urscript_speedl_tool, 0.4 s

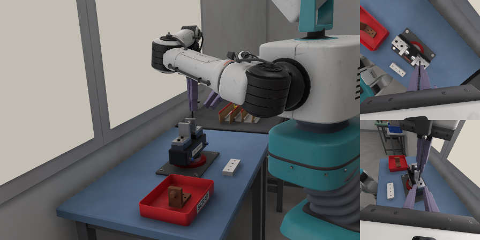R 101 305 1260, -61 58 -54, -66 0 75, 24. L 32 293 1191, 0 100 0, -45 0 89, 4. Base. Camera 1355, -2 27 96, 100 6 0

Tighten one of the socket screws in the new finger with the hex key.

speedl(in_tool([0.000, 0.000, 0.000, 0.00, 0.00, 0.00]), a=5) # right
rq_move(208) # right
speedl(in_tool([0.000, -0.002, 0.007, 0.00, 0.00, 0.26]), a=5) # left
rq_move(254) # left
set_base([0.000, 0.000, 0.000])
